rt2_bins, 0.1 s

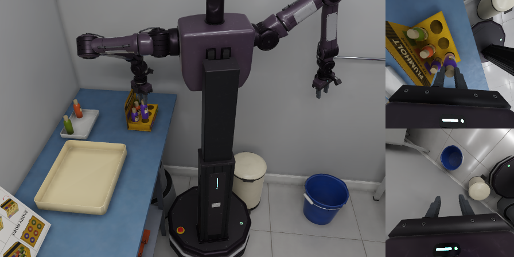R 139 -599 1042, 14 -21 -97, -45 86 -25, 44. L 285 331 976, -1 0 -100, -69 -72 0, 22. Base. Camera -1246 249 2109, 74 -9 -66, -13 -99 -1

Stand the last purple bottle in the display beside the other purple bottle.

0 127 128 128 128 128 128 153 127 128 128 128 127 127 232 128 128 128
